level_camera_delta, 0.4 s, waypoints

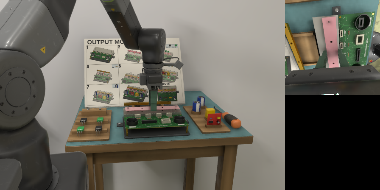R 35 299 815, 0 100 0, 11 0 -99, 31. Base. Camera 360, 0 30 95, 100 0 0

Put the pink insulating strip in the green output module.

R500508500500500500495 B500500500
